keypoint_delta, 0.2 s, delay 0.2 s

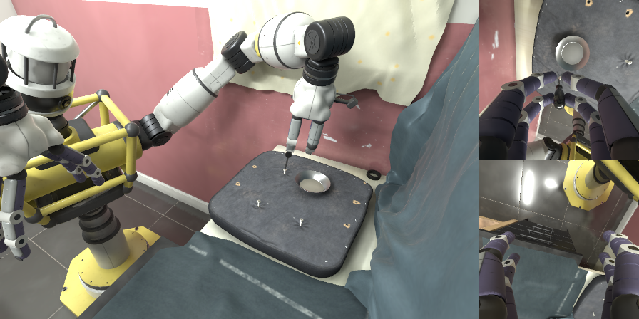R -445 454 445, 0 100 0, 24 0 97, 202, tips 29 -117 235, 29 116 235, -29 116 235, -29 -116 235. L 201 447 727, -1 97 24, -30 23 -93, 11, tips 29 19 235, 29 -18 235, -29 -22 235, -29 24 235. Camera 672, 0 58 82, 100 0 0

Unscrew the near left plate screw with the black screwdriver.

R500500500500501500500501500i500500500m500500500r500500500 L488503486473496509518505482t500500500i500500500m500548474r500450474
